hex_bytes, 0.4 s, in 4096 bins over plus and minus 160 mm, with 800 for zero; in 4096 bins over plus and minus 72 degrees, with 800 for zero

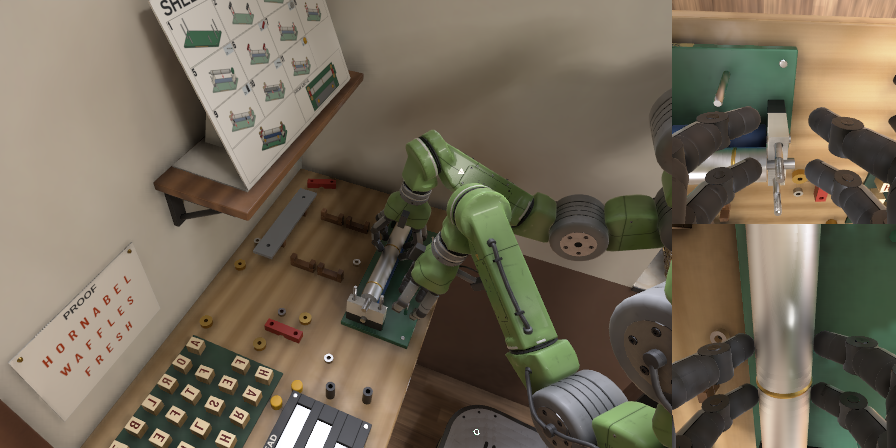R 145 774 707, -16 99 -1, 92 14 -38, 34, tips 18 -25 145, 18 25 146, -18 25 146, -18 -25 146. L 153 728 524, -29 96 3, -37 -8 -92, 29, tips 19 22 147, 18 -23 147, -18 -22 147, -18 22 147. Base. Camera 1678, 1 71 71, 100 -2 0

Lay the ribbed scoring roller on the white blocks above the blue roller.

7FE7FF808800800800A968007C880D8008438038008358018007C3803800800800800800800C6C800800800800800800800800800800800800800800800
